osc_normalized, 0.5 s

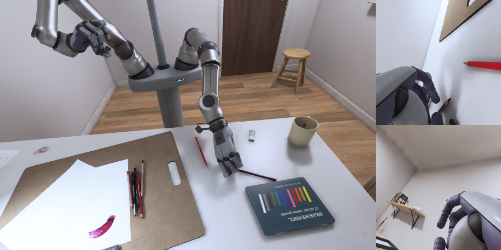R 540 -192 381, 62 65 -44, 39 24 89, 0, tips 17 35 113, 24 67 114, 5 37 98, -11 30 88. L 844 126 4, 38 46 -80, -88 44 -17, 0, tips 17 -35 113, 25 -67 114, 5 -37 99, -11 -31 88. Camera 1182 -85 542, -75 13 -64, 24 97 -9

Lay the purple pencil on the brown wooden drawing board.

[0.000, 0.000, 0.000, 0.000, 0.000, 0.000, 0.99, 0.000, 0.000, 0.000, 0.000, 0.000, 0.000, 0.000, 0.000, 0.000, 0.000, 0.000, 0.000, -0.002, -0.003, -0.027, 0.000, 0.000, 0.000, 0.99, 0.000, 0.000, 0.000, 0.000, 0.000, 0.000, 0.000, 0.000, 0.000, 0.000, 0.000, 0.000]
